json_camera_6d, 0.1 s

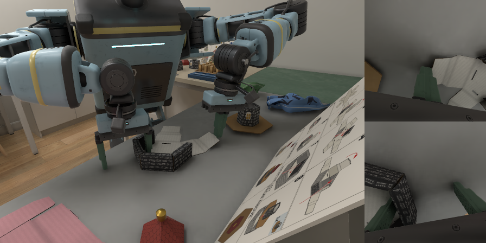R -139 93 552, 0 91 42, -92 17 -37, 99. L 105 32 636, -10 92 38, -91 7 -40, 0. Base. Camera 337, -1 -90 -44
{"right": {"position": [-0.139, 0.093, 0.552], "rotation": [0.401, 0.391, -0.828, -0.916, 0.166, -0.365], "gripper": 0.099}, "left": {"position": [0.105, 0.032, 0.636], "rotation": [0.397, 0.393, -0.830, -0.912, 0.066, -0.405], "gripper": 0.000}, "base": [0.000, 0.000, 0.000]}

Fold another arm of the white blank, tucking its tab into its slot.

{"right": {"position": [-0.139, 0.100, 0.555], "rotation": [0.395, 0.394, -0.830, -0.918, 0.142, -0.369], "gripper": 0.100}, "left": {"position": [0.099, 0.028, 0.631], "rotation": [0.393, 0.390, -0.833, -0.884, -0.090, -0.459], "gripper": 0.000}, "base": [0.000, 0.000, 0.000]}
